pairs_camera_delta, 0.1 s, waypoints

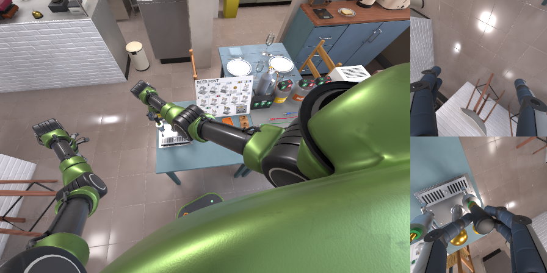R -294 -111 924, -28 39 88, -95 -25 -19, 19, tips 0 -18 144, 12 18 146, -12 19 146. L -688 60 833, -35 10 93, 36 93 3, 126, tips 0 75 145, 12 -74 147, -12 -74 147. Base. Head -27 63. Camera 1816, 0 -45 -89

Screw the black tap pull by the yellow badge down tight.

R: position x=-1 y=+1 z=-1 rotation rx=-0.8 ry=+25.6 rz=+52.0 grip=-14 thumb thumb_x=+0 thumb_y=+27 thumb_z=-13 index index_x=+0 index_y=-21 index_z=-9 middle middle_x=+0 middle_y=-24 middle_z=-10 | L: position x=-1 y=+0 z=+0 rotation rx=+0.0 ry=-0.1 rz=+0.0 | base forward=+0 left=-1 turn_left=+0.0 | head pan=-0.2 tilt=+0.0
